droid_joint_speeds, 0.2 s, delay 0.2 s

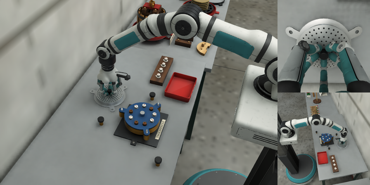R joints 2 72 57 0 51 -42, 750 -18 36, 0 0 -100, 77 64 0, 25, tips 0 -21 145, 19 -6 146, 13 17 146, -12 17 146, -19 -6 146. Torso joints 833. Base. Camera 230 870 1010, 27 -67 -69, -92 -39 2

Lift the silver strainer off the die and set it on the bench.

[0.00, -0.19, 0.14, 0.00, 0.05, 0.00, 0.79, 0.000, 0.000, 0.000, -0.008, 0.003, 0.000, 0.000, 0.000, 0.000, 0.000, 0.000, 0.000, 0.000, 0.000, 0.000, 0.000, 0.000, 0.000, 0.00]
